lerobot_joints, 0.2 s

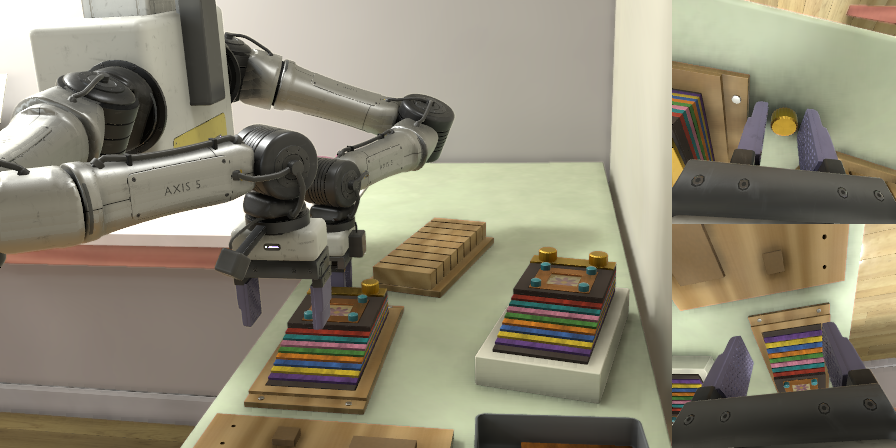R joints 64 86 -67 137 87 -89 -39, 327 -373 144, 0 0 -100, -100 0 0, 70. L joints 70 16 -100 127 66 -90 112, 289 -2 19, 0 0 -100, -1 100 0, 33. Torso joints 380. Base. Camera 610 -1207 524, -24 92 -30, 97 23 -6
{"right_j1.pos": 64.3, "right_j2.pos": 85.7, "right_j3.pos": -67.5, "right_j4.pos": 136.6, "right_j5.pos": 86.5, "right_j6.pos": -89.1, "right_j7.pos": -39.5, "right_grip.pos": 75, "left_j1.pos": 70.2, "left_j2.pos": 16.3, "left_j3.pos": -99.7, "left_j4.pos": 126.5, "left_j5.pos": 66.0, "left_j6.pos": -89.6, "left_j7.pos": 112.4, "left_grip.pos": 35, "t1.pos": 379.8, "forward.pos": 0.0, "left.pos": 0.0, "turn_left.pos": 0.0}

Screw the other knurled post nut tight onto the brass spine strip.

{"right_j1.pos": 64.3, "right_j2.pos": 85.7, "right_j3.pos": -67.5, "right_j4.pos": 136.6, "right_j5.pos": 86.5, "right_j6.pos": -89.1, "right_j7.pos": -39.5, "right_grip.pos": 75, "left_j1.pos": 70.2, "left_j2.pos": 16.4, "left_j3.pos": -99.7, "left_j4.pos": 126.8, "left_j5.pos": 65.5, "left_j6.pos": -89.5, "left_j7.pos": 112.6, "left_grip.pos": 0, "t1.pos": 379.8, "forward.pos": 0.0, "left.pos": 0.0, "turn_left.pos": 0.0}
